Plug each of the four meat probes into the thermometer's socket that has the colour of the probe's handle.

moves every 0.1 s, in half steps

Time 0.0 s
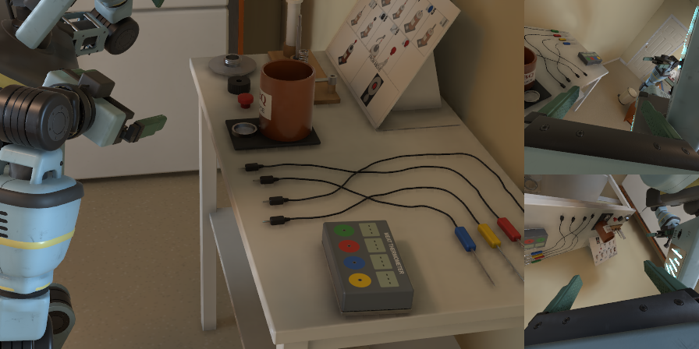C531 R458635519537532587418467546110e427691453 L446639636545531417425462445110e420689720

R500500500500500500470
R500512504500494498500
R501532512502484494500
R501552518501474490500
R502562522501468486500
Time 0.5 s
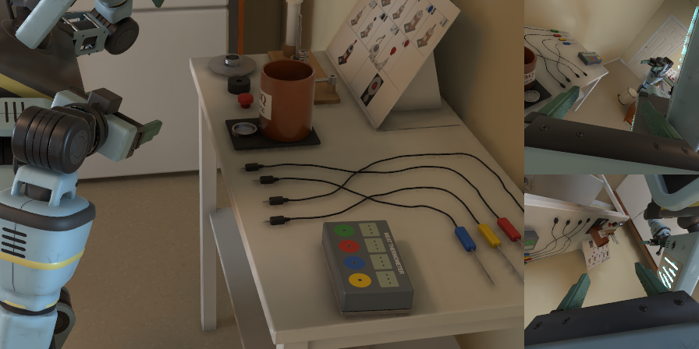C531 R458643522526529592410472534080e427698455 L446639636545531417425462445110e420689720

R504564524503466486500
R506562524503466486500
R508558524501466484500
R510556523501466482500
R510554523503466482500
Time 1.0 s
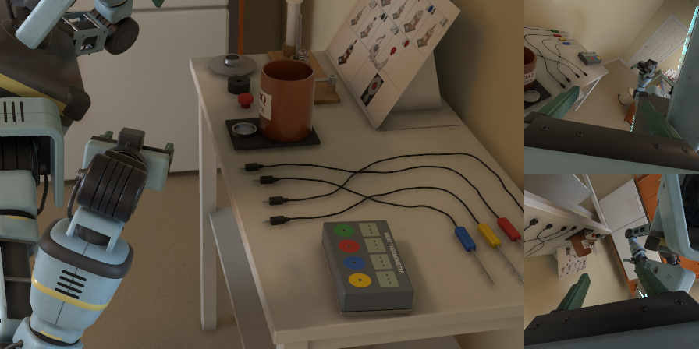C531 R459657528502525597401484506080e426711461 L446639636545531417425462445110e420689720

R512554523503466484500
R516552525501466484500
R518550525501466482500
R520546525501468480500
R522544524499468480500
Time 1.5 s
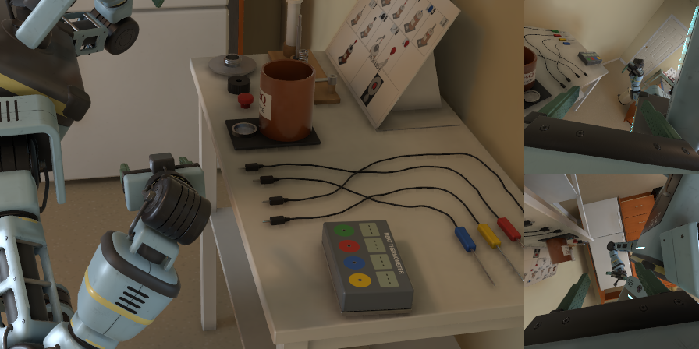C531 R463670535475525593404501473080e431715465 L446639636546531417425462445110e420689720

R524542524499466480500
R526540524499466482500
R528538524499468482500
R530536524499468480500
R534532524499468480500
